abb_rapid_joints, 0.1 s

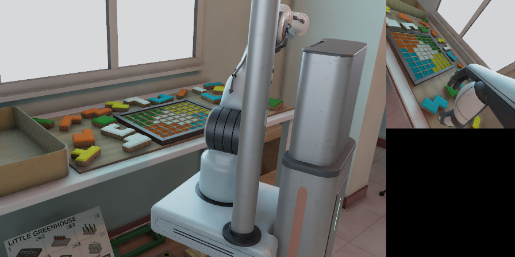R joints 83 43 56 6 101 -129, 266 -639 140, 0 -1 -100, 99 15 -1, 81, tips 21 16 177, 34 118 178, 9 118 178, -14 57 94, -31 56 84. Torso joints 406. Base. Camera -340 865 570, 47 -80 -37, -85 -52 4
MoveAbsJ [83.4,43.0,55.9,5.6,101.0,-128.6], vmax, fine, tool0;
g_MoveTo 81.0;
Set_thumb [21.5,15.5,176.6];
Set_index [33.8,117.6,178.2];
Set_middle [8.6,117.9,178.0];
Set_ring [-14.1,57.0,93.7];
Set_little [-30.6,55.6,84.2];
Set_torso [405.6];
Set_base [0.0,0.0,0.0];

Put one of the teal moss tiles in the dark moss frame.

MoveAbsJ [83.4,43.0,55.2,5.3,101.8,-128.6], vmax, fine, tool0;
Set_thumb [21.6,15.3,176.6];
Set_index [33.8,117.9,178.2];
Set_middle [8.6,118.3,178.0];
Set_ring [-14.2,57.8,93.6];
Set_little [-29.9,55.1,84.0];
Set_torso [383.0];
